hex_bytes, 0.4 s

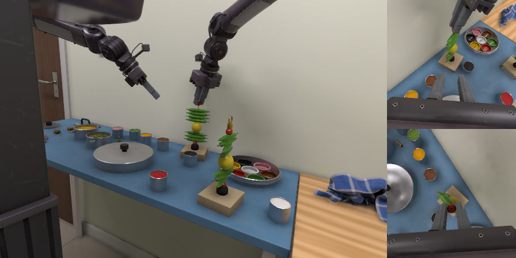R 31 138 898, -20 94 27, 81 0 58, 17. L -133 119 859, 67 72 17, 24 0 -97, 25. Base. Camera 1188, 2 27 96, 100 -7 0

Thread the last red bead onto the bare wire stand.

7CC7FD88F807803802DEB800800800800800800C63800800800
